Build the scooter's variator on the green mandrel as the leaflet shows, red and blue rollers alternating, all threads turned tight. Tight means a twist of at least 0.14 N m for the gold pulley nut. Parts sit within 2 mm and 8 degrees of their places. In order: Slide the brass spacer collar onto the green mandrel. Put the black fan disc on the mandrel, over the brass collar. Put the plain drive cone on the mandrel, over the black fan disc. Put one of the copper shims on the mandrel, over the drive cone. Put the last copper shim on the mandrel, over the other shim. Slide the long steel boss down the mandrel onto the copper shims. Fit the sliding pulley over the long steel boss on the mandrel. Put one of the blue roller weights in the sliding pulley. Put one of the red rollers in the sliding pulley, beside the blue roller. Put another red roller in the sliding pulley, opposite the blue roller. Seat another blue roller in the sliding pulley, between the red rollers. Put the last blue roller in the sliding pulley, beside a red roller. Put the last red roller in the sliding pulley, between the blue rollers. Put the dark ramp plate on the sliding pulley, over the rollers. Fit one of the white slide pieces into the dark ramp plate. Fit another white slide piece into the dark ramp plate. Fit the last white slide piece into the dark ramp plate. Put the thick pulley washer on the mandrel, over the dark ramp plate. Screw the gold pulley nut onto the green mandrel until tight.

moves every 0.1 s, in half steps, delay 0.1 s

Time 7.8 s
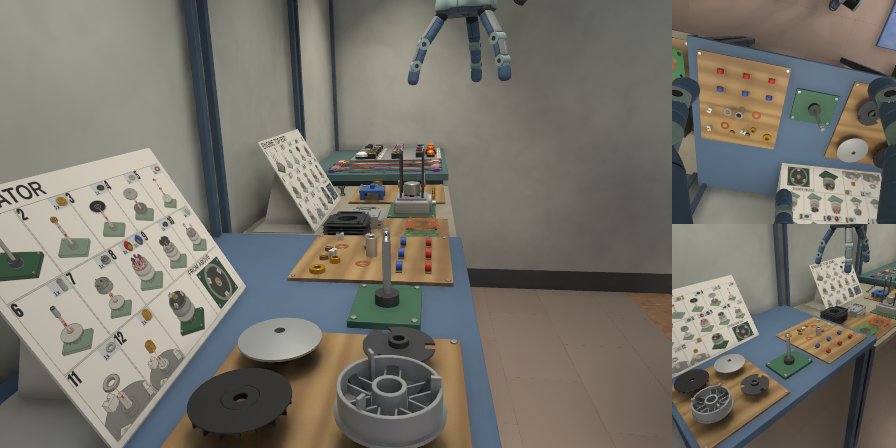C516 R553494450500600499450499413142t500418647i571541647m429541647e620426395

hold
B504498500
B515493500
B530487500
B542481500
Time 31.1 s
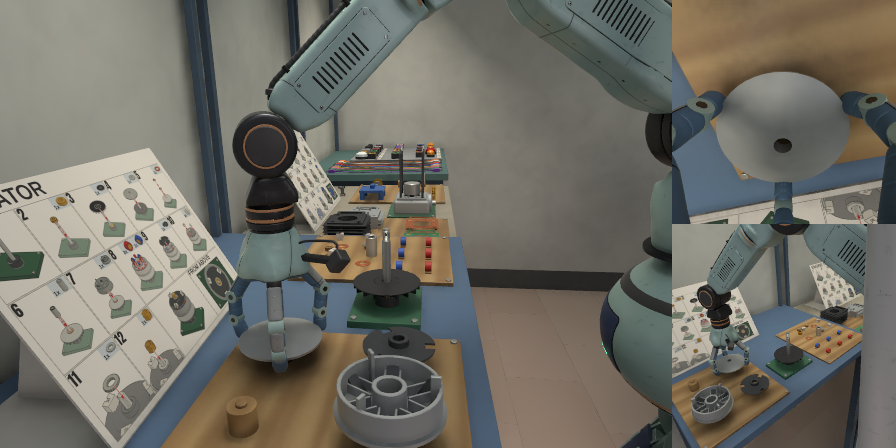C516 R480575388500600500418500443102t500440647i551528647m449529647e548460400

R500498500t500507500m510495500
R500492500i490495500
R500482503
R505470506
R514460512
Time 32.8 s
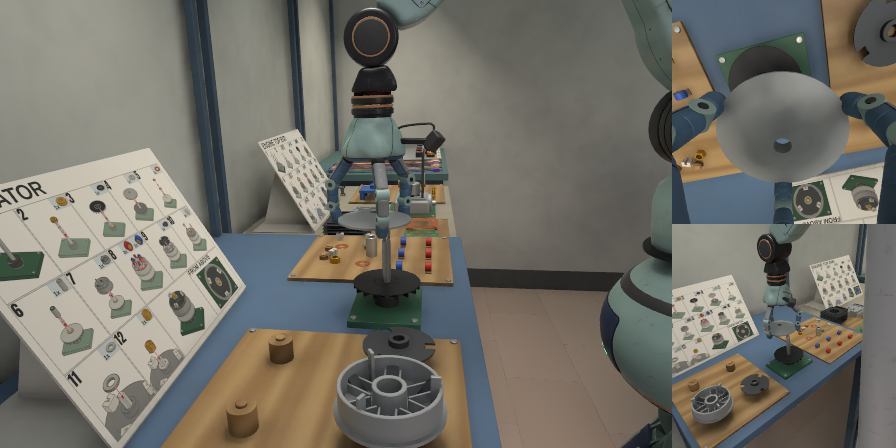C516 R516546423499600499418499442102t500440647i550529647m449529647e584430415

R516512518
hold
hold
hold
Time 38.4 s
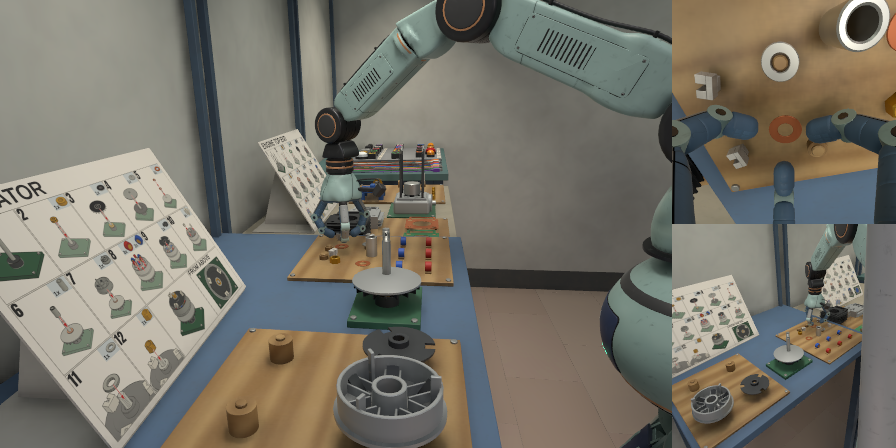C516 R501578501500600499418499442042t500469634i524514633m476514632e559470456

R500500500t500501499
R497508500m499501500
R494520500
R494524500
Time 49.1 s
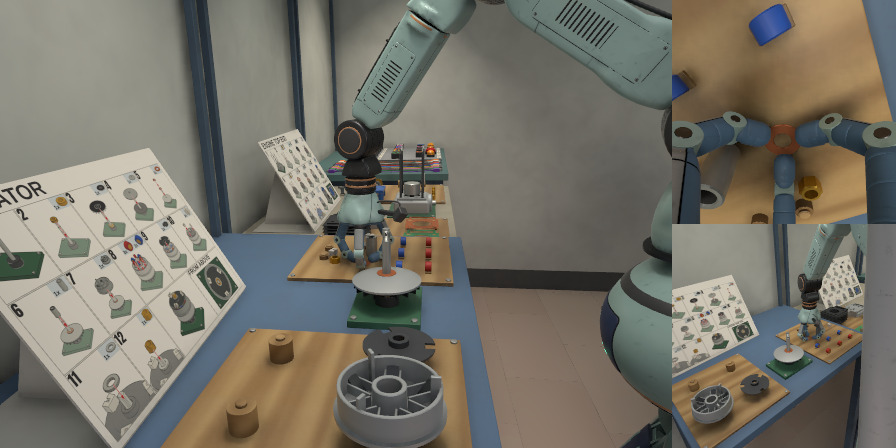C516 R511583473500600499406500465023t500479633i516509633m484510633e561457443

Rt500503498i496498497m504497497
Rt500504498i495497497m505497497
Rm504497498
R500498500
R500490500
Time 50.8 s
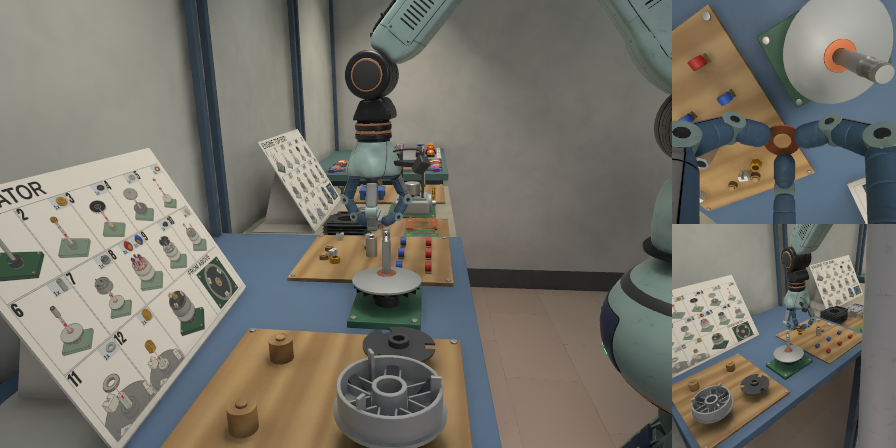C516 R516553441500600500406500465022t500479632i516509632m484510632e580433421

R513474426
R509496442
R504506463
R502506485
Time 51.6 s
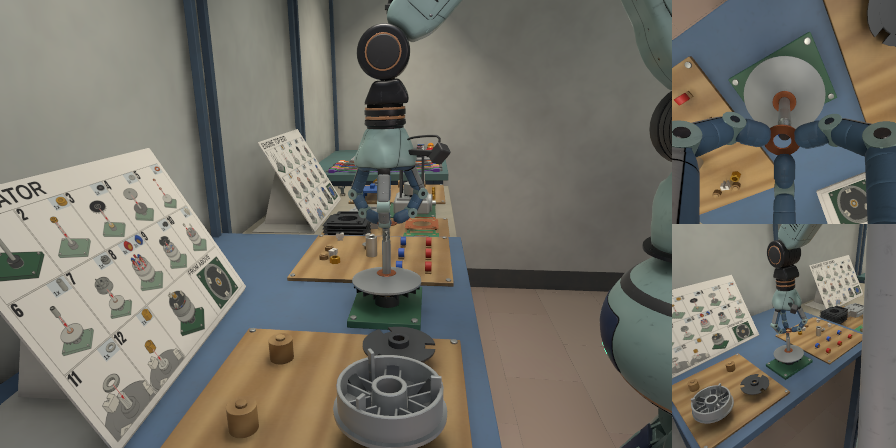C516 R519549425500600499406500465022t500479632i516509632m484510632e584431416

R496520498
R496526498
R500530500
R500534500
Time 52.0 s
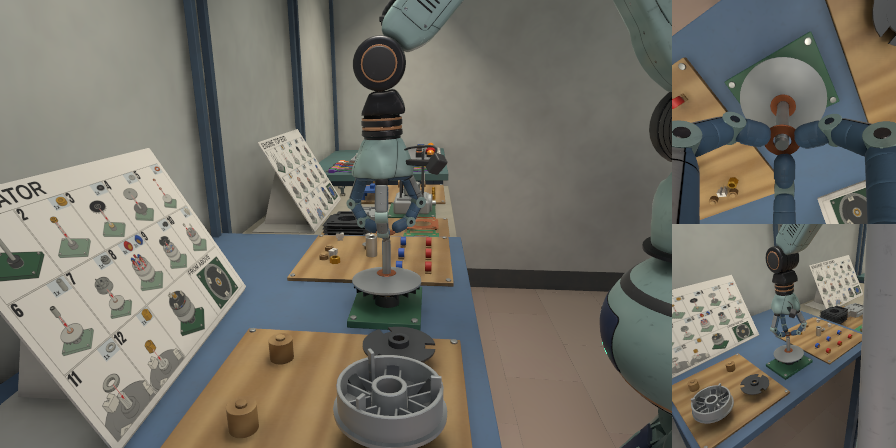C516 R518555425501600500406501465022t500479632i516509632m484510632e580433417

R500536500
R500548500
R500556500i496497498m504496498
R500548500
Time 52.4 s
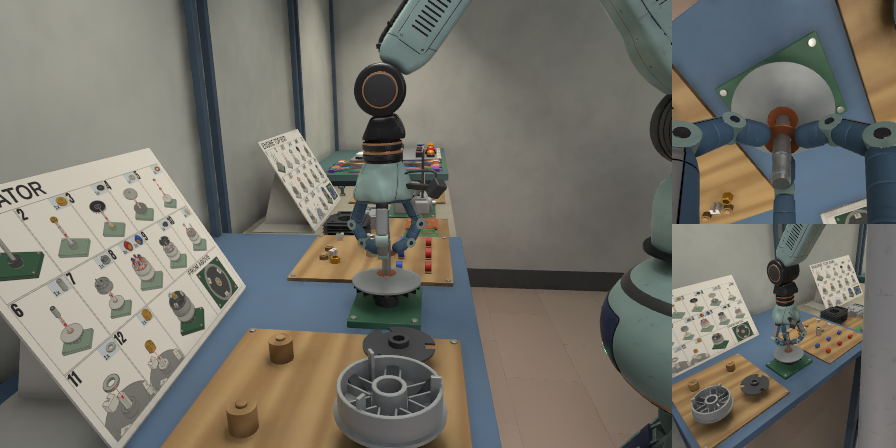C516 R518565425501600500406501465022t500479632i516509632m484510632e573437418

R500532500t500503498i497497498m503497498
R501514501t500501499i499499499m501499499
Rt500499500i501501500m499501500
Rt500497500i503502500m497502500
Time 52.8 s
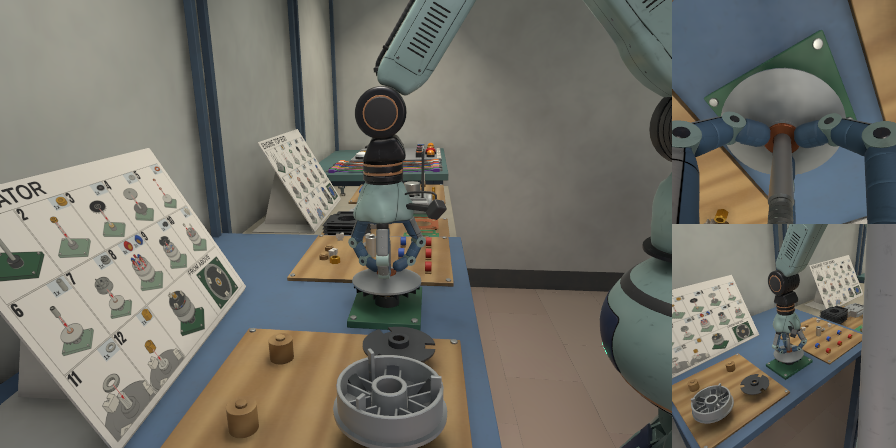C516 R518569425501600500406501465023t500479632i516509633m484510633e570439419

Rt500494500i505503500m495503500
Rt500493500i509505500m492505500
Ri507504500
Rm495502500
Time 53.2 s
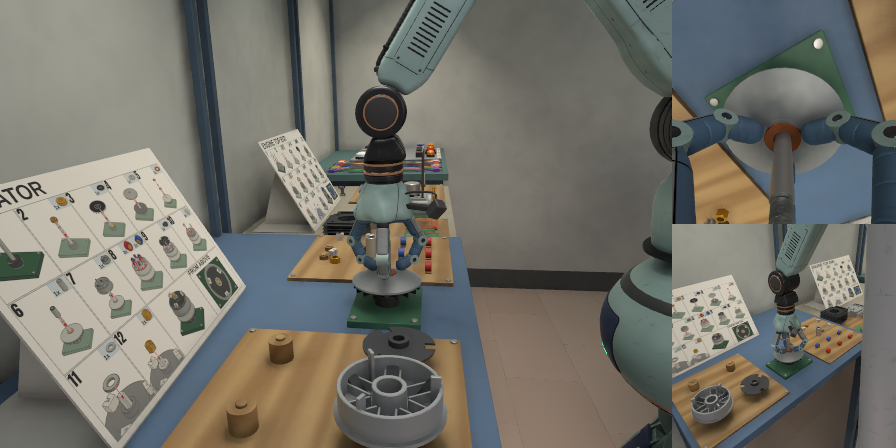C516 R518569425501600500406501466039t500472632i523514633m477514633e571439418

hold
hold
R500476500
R500450500
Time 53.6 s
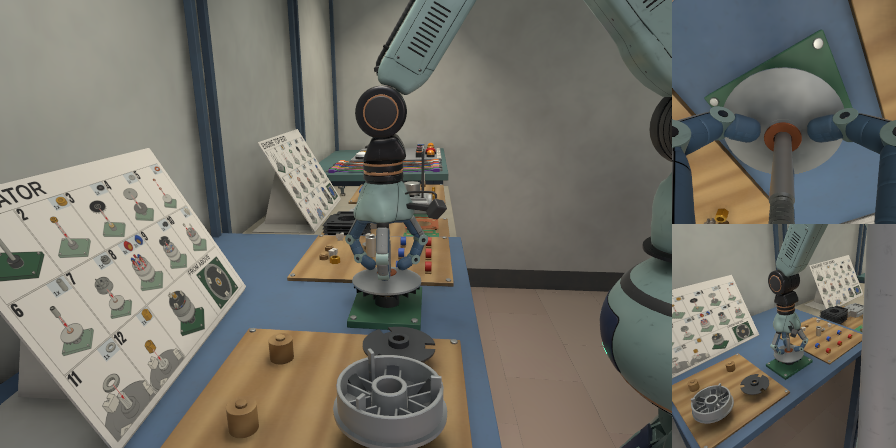C516 R518567425501600500406501466042t500471632i525515633m475514633e572438418

R501424499
R500408503
R499414523
R497432547
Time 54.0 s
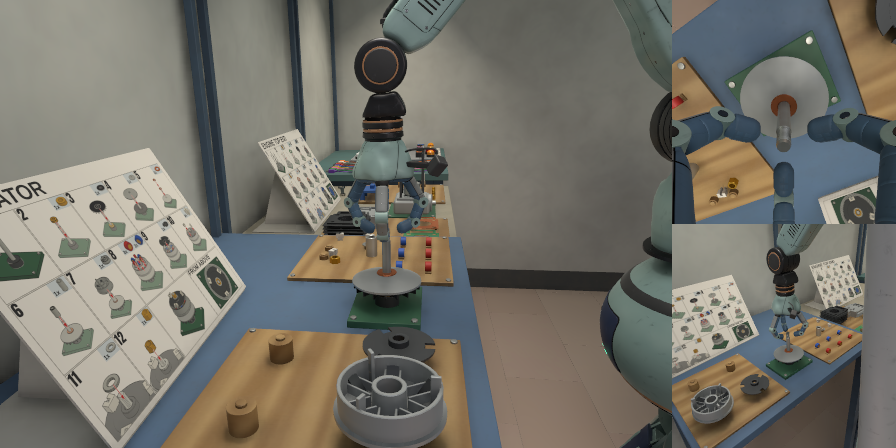C516 R518547428501600500406501465042t500471632i525515633m475514633e583431417

R494468573
R496502593
R496526599
R495538595
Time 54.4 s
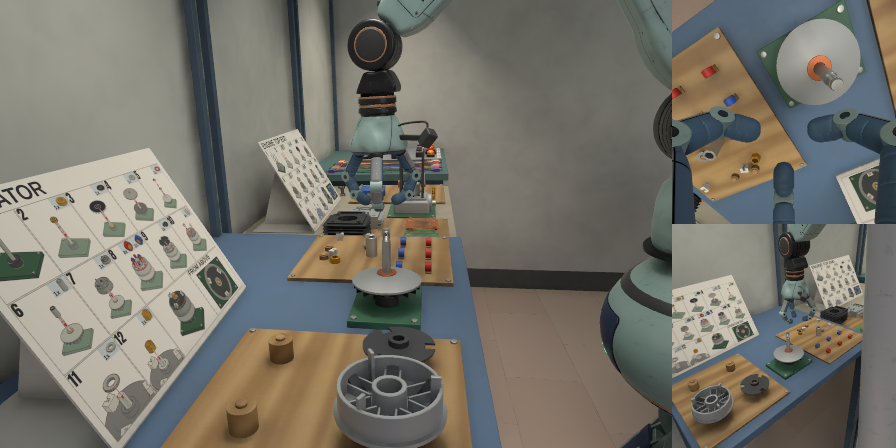C516 R517548448501600499406501465042t500471632i525515633m475514633e582433423

R496544593
R496544590501500501500
R496544590
R496546590
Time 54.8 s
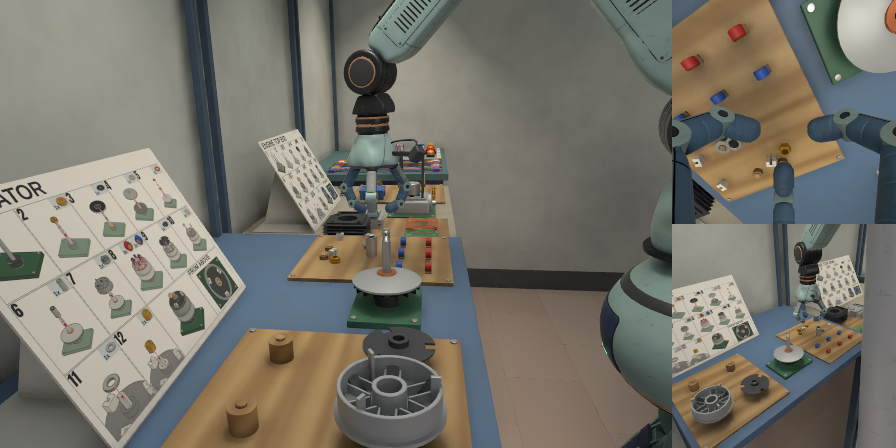C516 R517557466501600498406500465042t500471632i525515633m475514633e575440433

R496548590
R497550582
R498550559
R499544534503500503500
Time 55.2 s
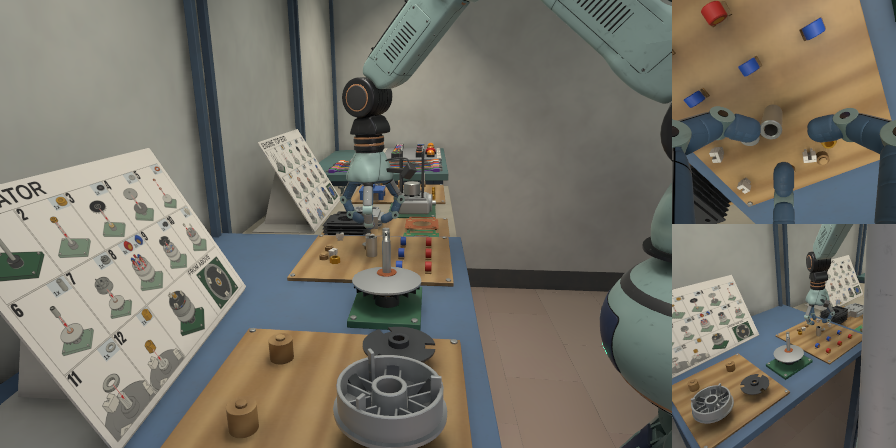C516 R516568483501600498406500465042t500471632i525515633m475514633e569449444

R499524514
hold
hold
R499500499
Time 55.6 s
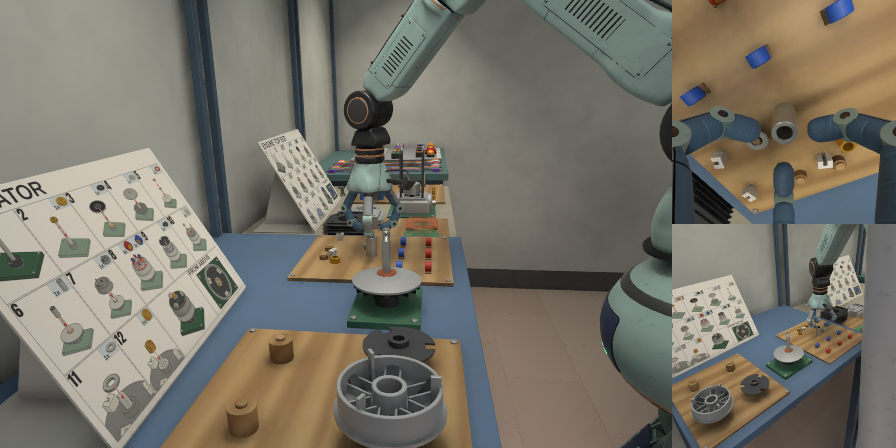C516 R516571485500600500406499465042t500471632i525515633m475514633e568451446

hold
hold
R499500499
hold
hold
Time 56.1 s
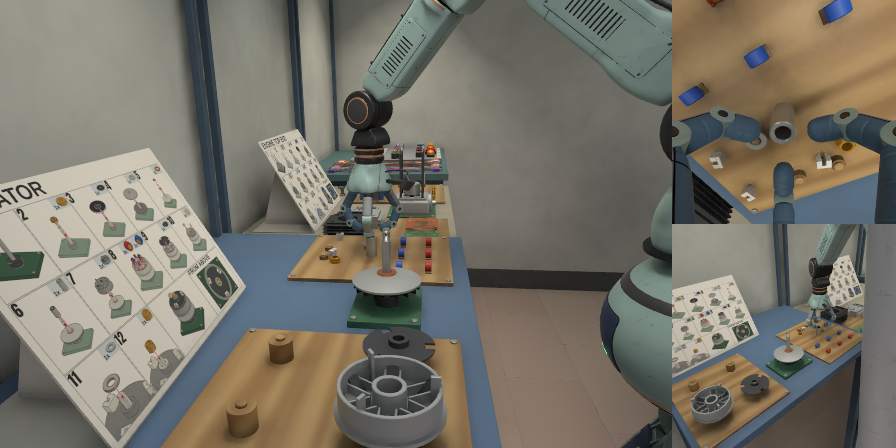C516 R516571485500600500406499465042t500471632i525515633m475514633e568451446

hold
R503518500
R503536500
R501536501
R500526500
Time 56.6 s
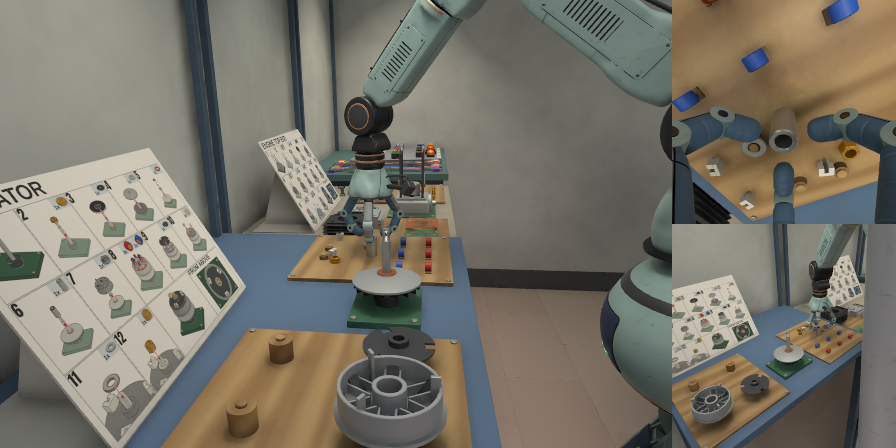C516 R516576485500600500406500465042t500471632i525515633m475514633e566454447

hold
hold
R500500500
Rt500513500i490494500m510494500
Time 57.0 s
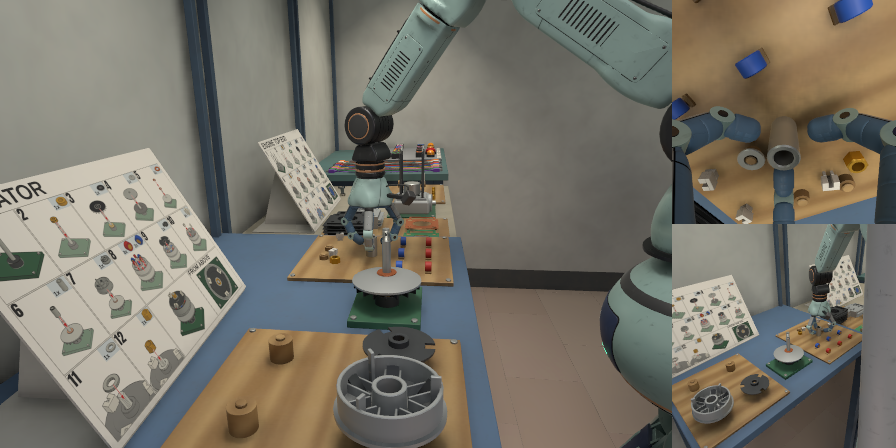C516 R516578485500600500406499465042t500471632i525515633m475514633e565455448

hold
Rt500511500i489494500m511494500
Rt500498500i498499499m502499499
Rt500499498i497498497m503498497
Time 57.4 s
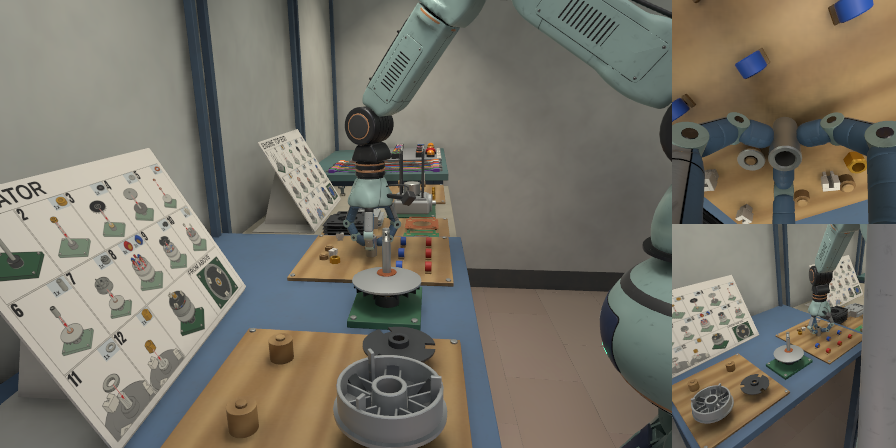C516 R516578485500600500406499465021t500483633i516509633m483509634e565455448

Rt500502496i493496494m507496494
Rt500505496i491495493m509495493
Rt500503498i494497496m507497496
Rt500504499i494497498
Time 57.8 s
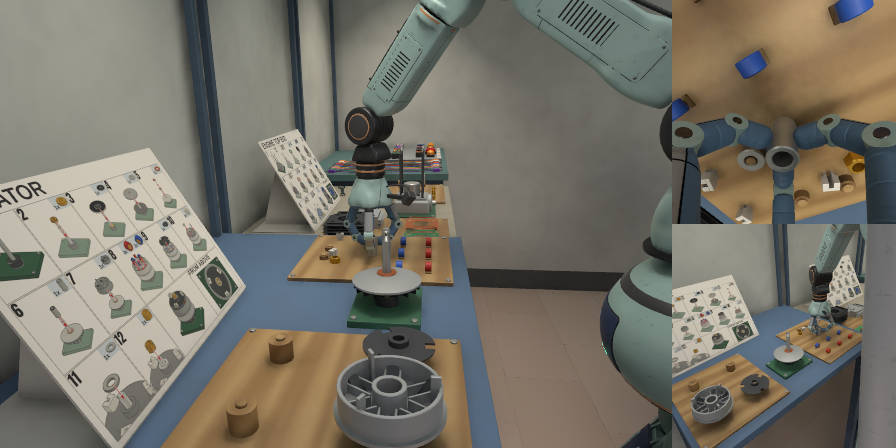C516 R516578485500600500406499465019t500482631i515508631m485508631e565455448

Rm506497497
R500492500
R500478500i494497496
R501464486
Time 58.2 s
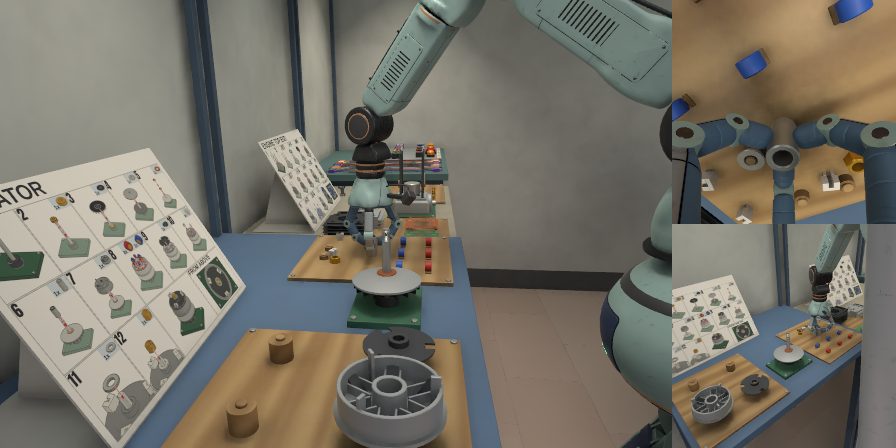C516 R516577485500600500406499465019t500482632i515508632m484509631e566454447

R503454462
R503448438t500505497i493497496m508496496
R503448424499500499500t500506497i492496495m509495495
R503450418t500507496i491495494m510494494
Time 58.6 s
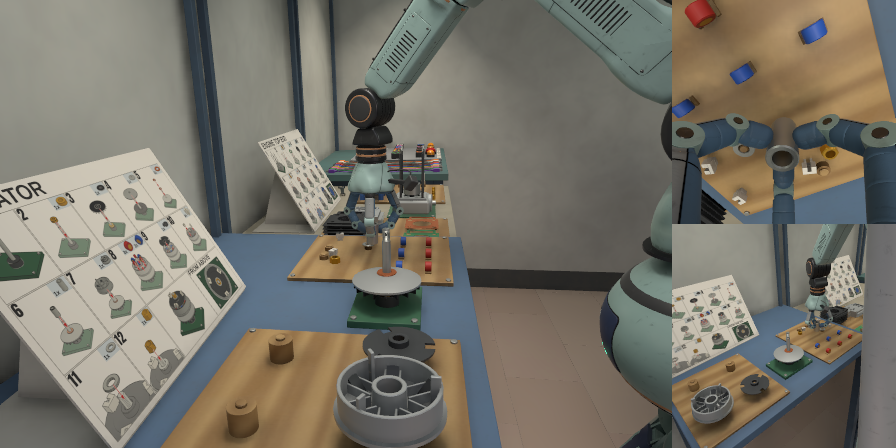C516 R516565472500600500406500466019t500482632i514508631m485508632e571445438

R503450418
R503450418
R504448415
R504448415
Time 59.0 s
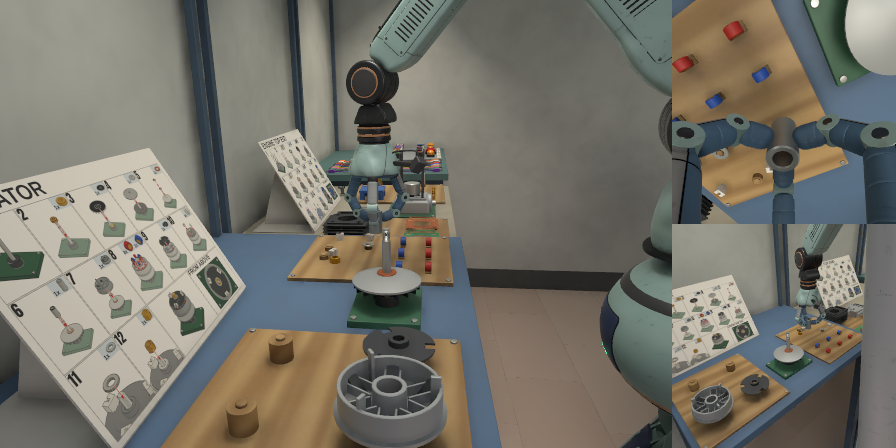C516 R517556456500600500406500466019t500482631i515508631m485508632e578436427

R505450417
R505456417
R504464412
R502476419
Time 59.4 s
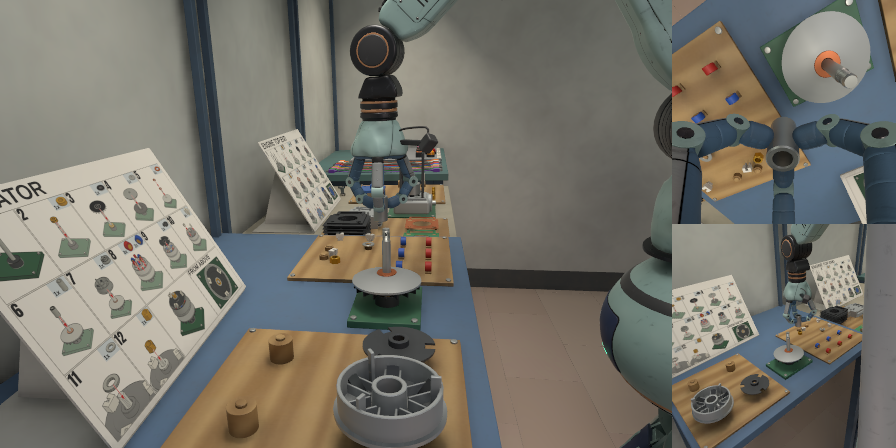C516 R518546438500600500406500466019t500482631i515508631m485508632e585430419

R503492435
R503502459
R501502483
R500500497
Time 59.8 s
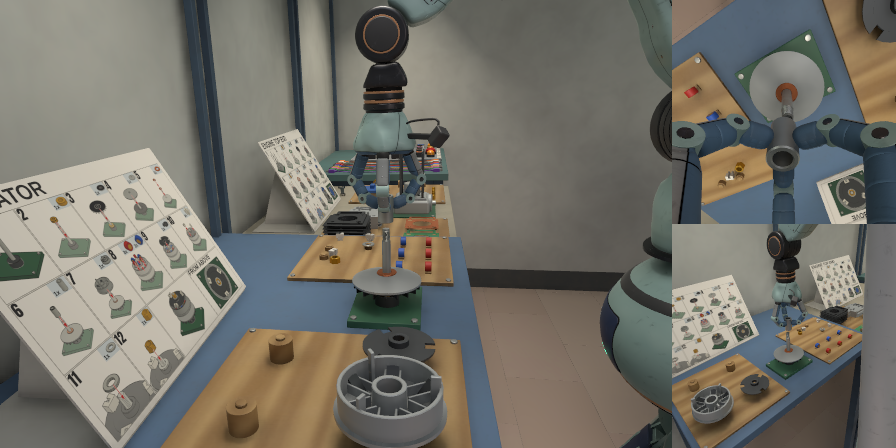C516 R519544425500600500406500466019t500482631i515508631m485508632e587429416

R500500500
hold
R500504500
R499514499501500499500
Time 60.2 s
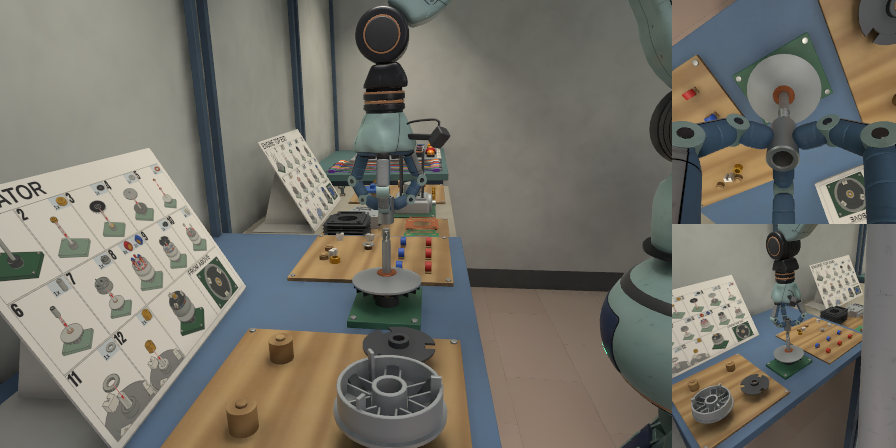C516 R518544425500600499406500466019t500482631i515508631m485508632e587429416

R499524499503500497500
R499530499
R499532499
R500532500
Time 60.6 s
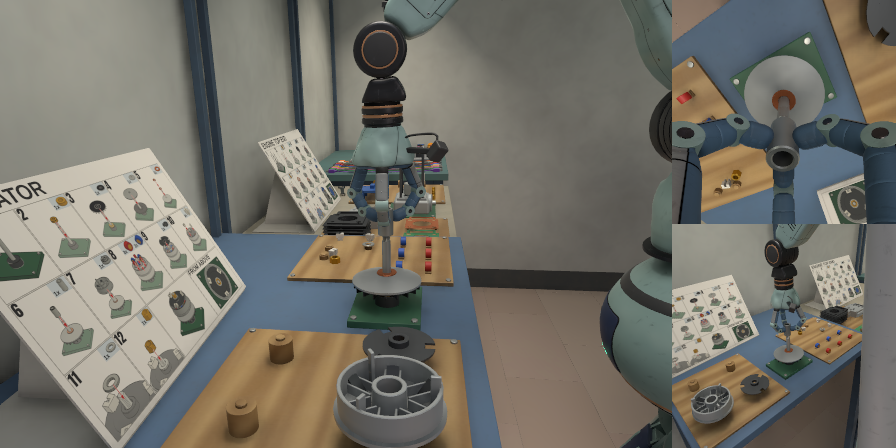C516 R518550425502600500406502466019t500482631i515508631m485508632e582431416

R500540500
R500554500
R500556500
R500540500
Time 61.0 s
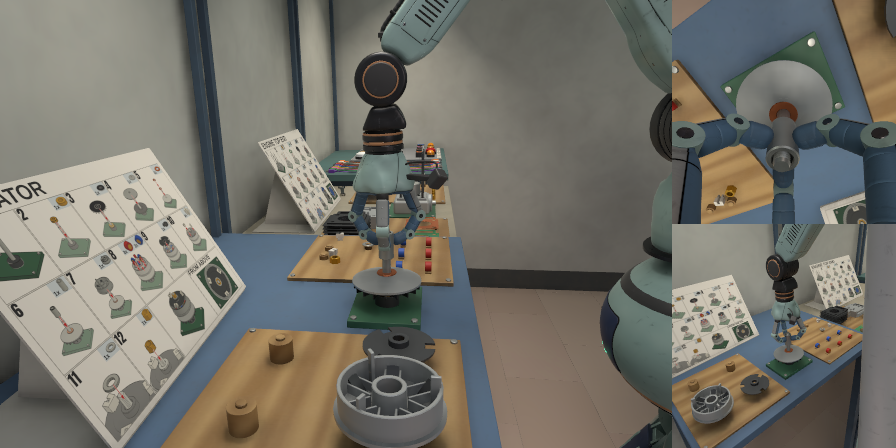C516 R518562425502600501406502466019t500482631i514508631m485508632e576435417

R500522500
R500508500
hold
hold
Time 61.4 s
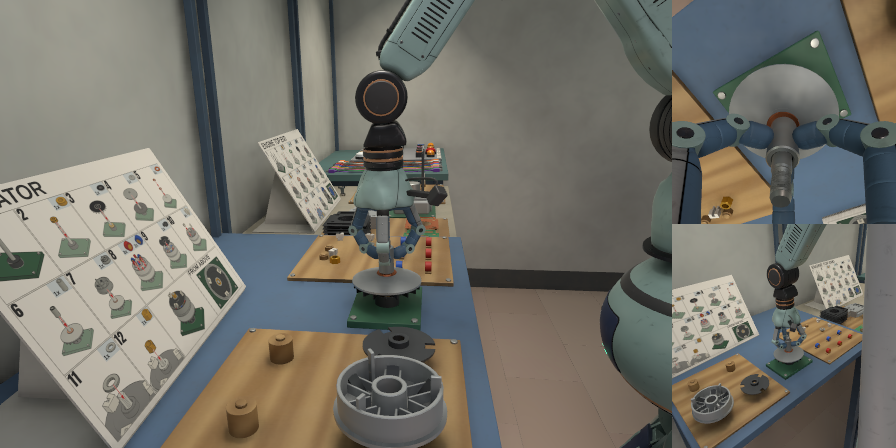C516 R518564425501600501406502466019t500482631i514508631m485508632e574436418

hold
Rt500506497i491496495m509494495
Rt500499504i498500503m502498503
Rt500482513i517511515m483510515
Rt500453517i537522517m464522517
Rt500445510i549528510m452529510
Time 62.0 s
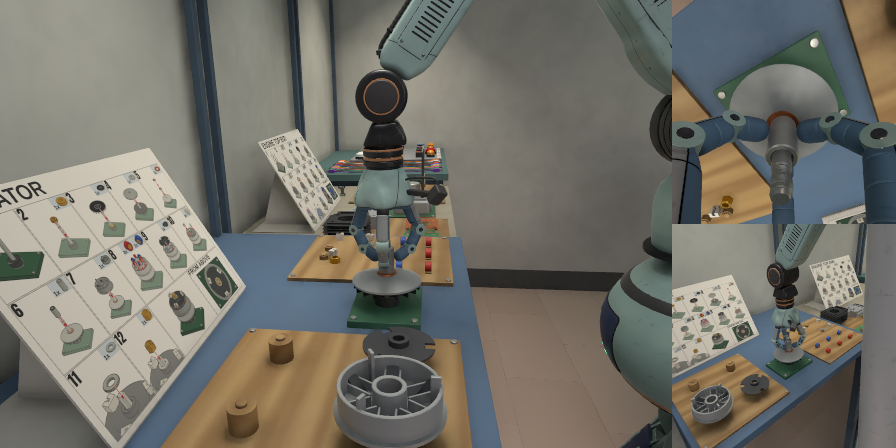C516 R518564425501600501406502466077t500450649i538523649m461522649e574436418

Rt500458502i537521502
Rt500479498
Rt500491498i511506497m489506497
hold
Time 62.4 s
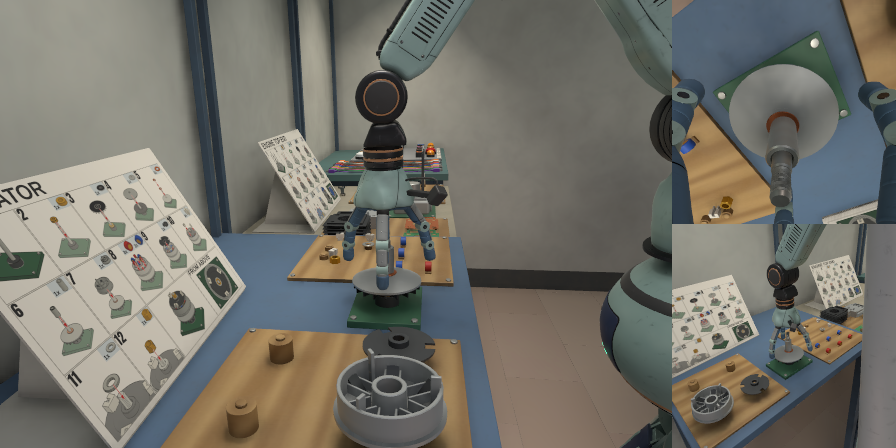C516 R518564425501600501406502466141t500419648i567539648m433539648e574436418

R500496500t500498499i504502499
R500478500
R500454500t500506500i494497500m505497500
R499428499t500513500i489494500m510494500
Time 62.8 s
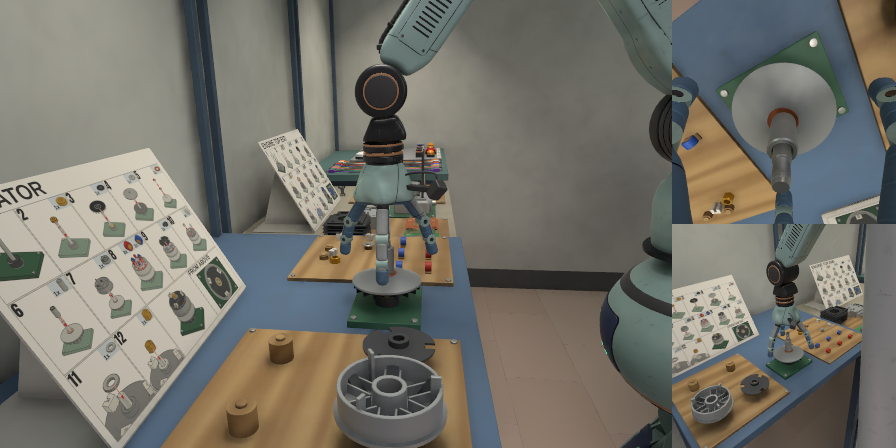C516 R518559425501600501406501466142t500419647i569540647m431540647e577434417

R500416492t500512500i490494500m510494500
R497434462t500503500i499499500m501499500
R492462429500500500500t500503501i494496502m506496502
R490484409t500499500i498499500m502499500
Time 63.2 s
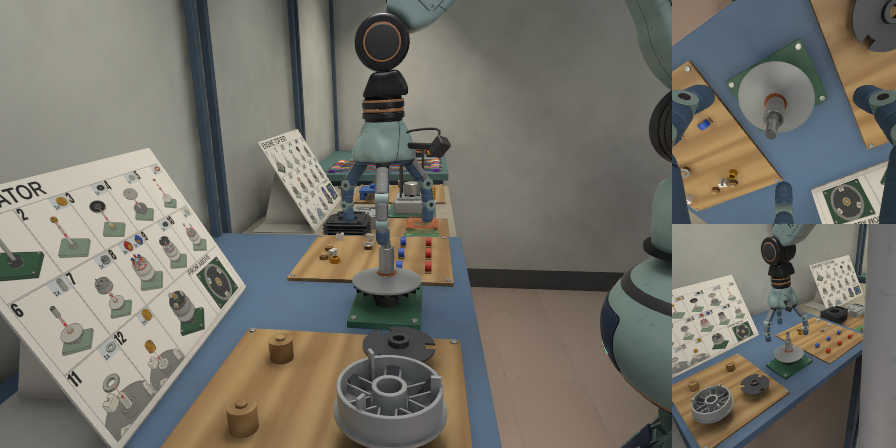C516 R517545417501600501406501466125t500429647i561535647m439535647e585430413

R491498405t500502499i498499499
R491506402t500500499i501500499
R491512402499500501500t500508501i492495501m508496501
R491518402t500502500i497498500m502499500
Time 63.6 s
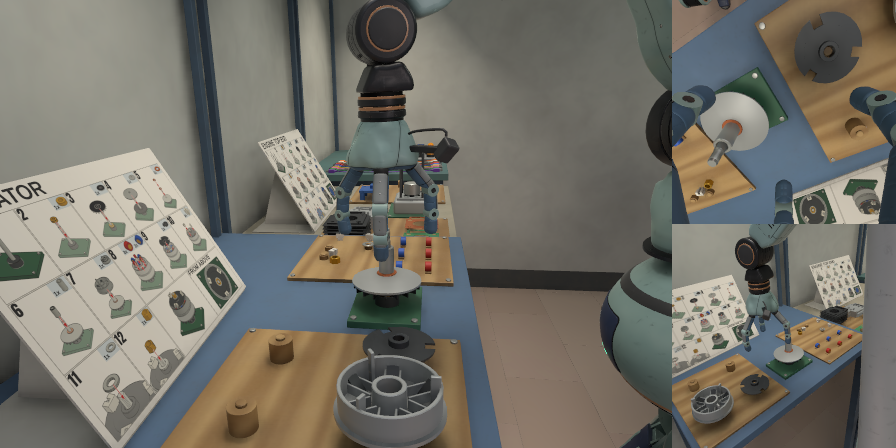C516 R515546393501600501406501466113t500434647i555532648m445532648e582431407

R491522402i502501499m498501499
R491524405497500500500t500497499i505503499
R491524405
R491524405
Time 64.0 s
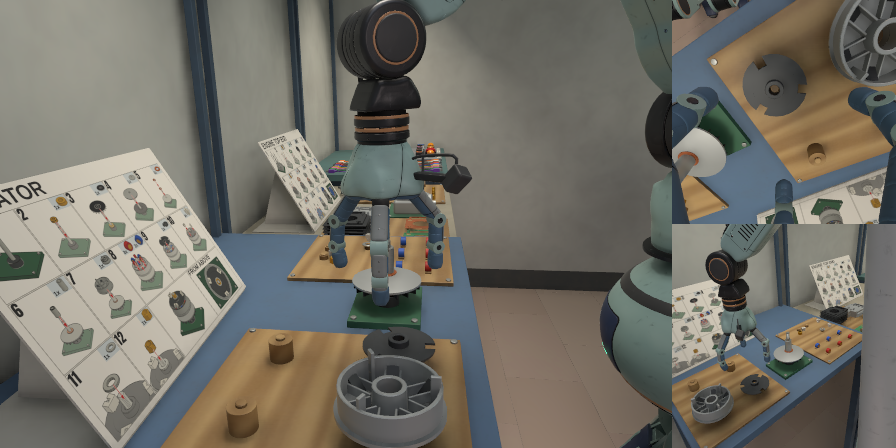C516 R513551374501600501406501466119t500432646i558533647m442534647e576434398

R491524405497500503500
R491524405
R492524409
R494518429
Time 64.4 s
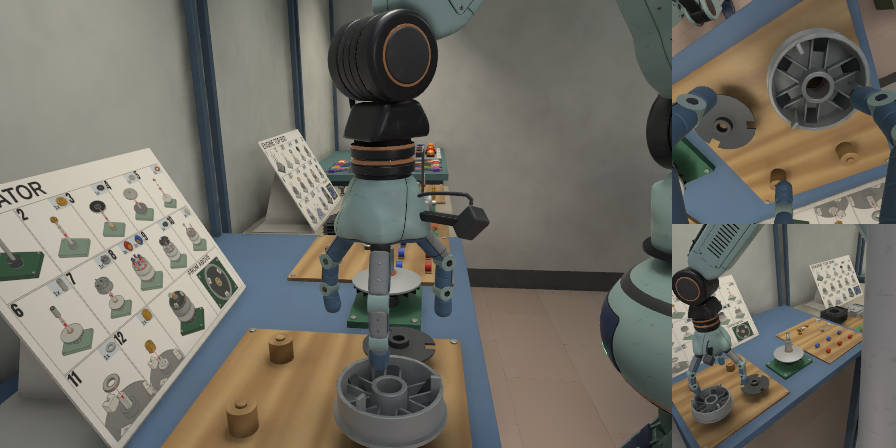C516 R511556354500600500406500466120t500432646i559534647m441534646e570440388

R496512452
R500506476
hold
R500500500
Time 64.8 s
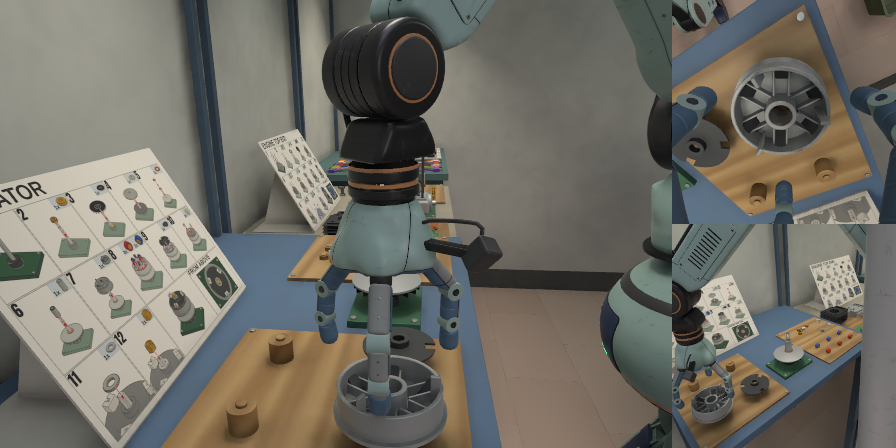C516 R510557347500600500406500466120t500432646i559534647m441534646e568442384

hold
R499502501
R503514503
R507528505
R506538503
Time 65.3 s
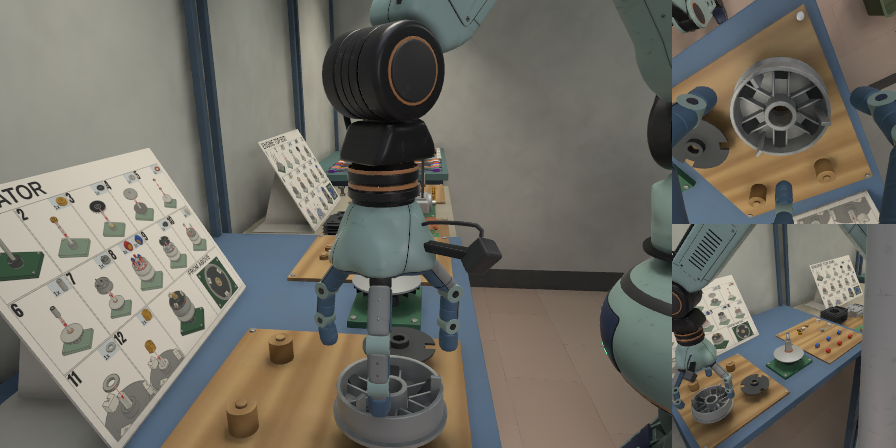C516 R511559347500600500406500466120t500432646i559534647m441534646e567443384

R501540501
R500530500
R500520500
hold
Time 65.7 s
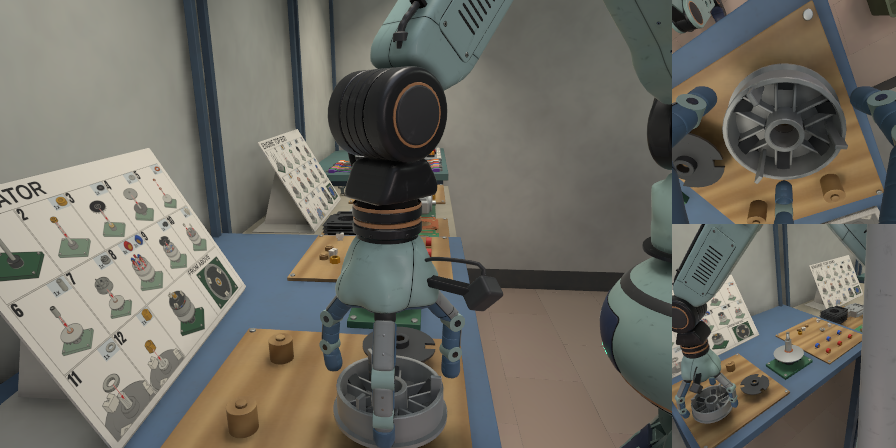C516 R511567348500600500406500466120t500432646i559534647m441534646e564446382

R500502500
Rt500510500i495497500m506497500
Rt500514500i490494500m511494500
Ri490494500m511494500
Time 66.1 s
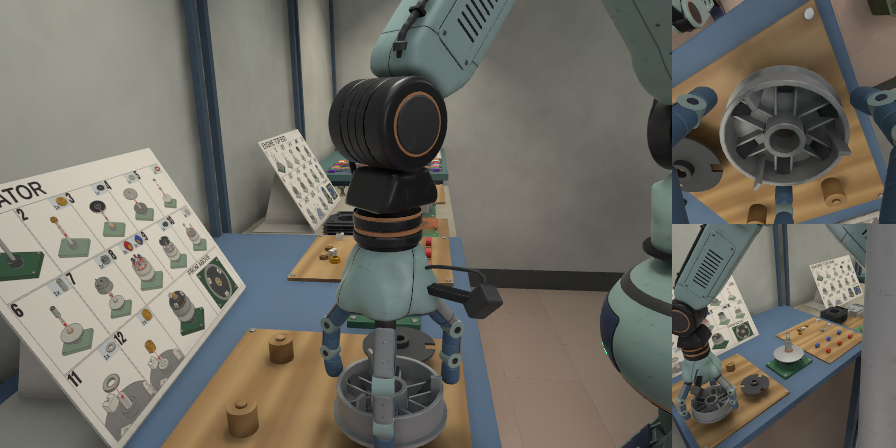C516 R511568348500600500406500466112t500437647i556532647m444532646e564446382

Rt500498500i498499500m502499500
Rt500503501i493496501m507496501
Rt500512500i483491500m516490500
Rt500517499i478487498m522487498
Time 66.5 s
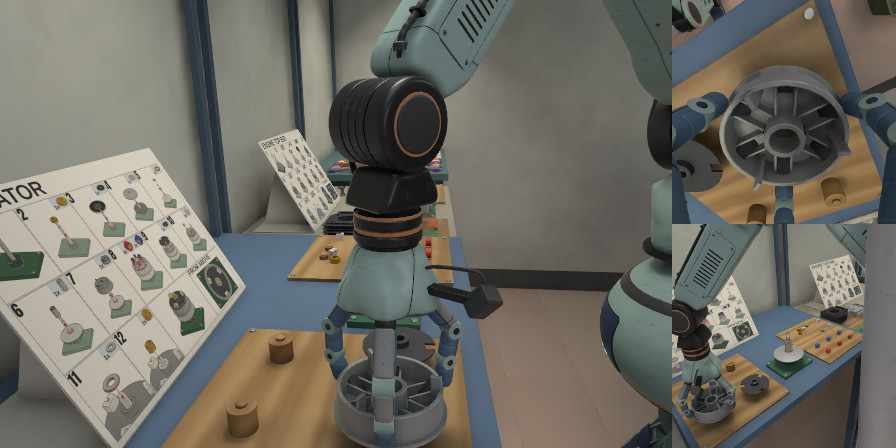C516 R511568348500600500406500466099t500442647i550528647m451528647e564446382

hold
R500498500
R500486500
R501472504m521489498
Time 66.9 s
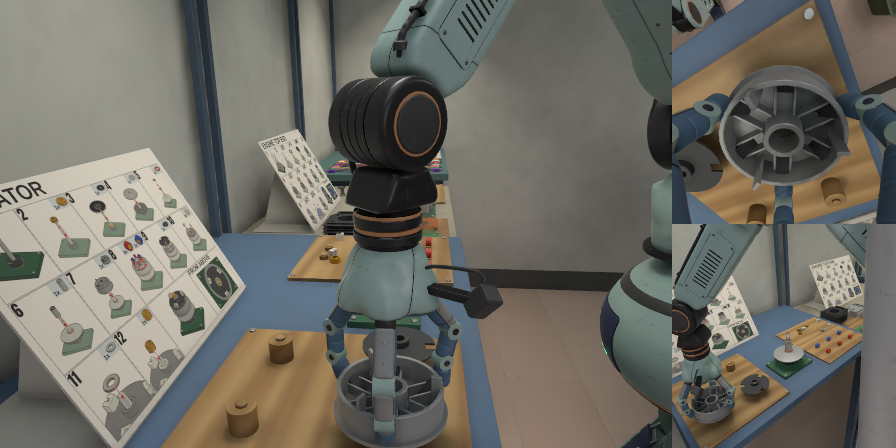C516 R511567348500600500406500466096t500443647i549528647m452527647e565446383

R503460533
R504454564
R506454584499498499500
R508458591
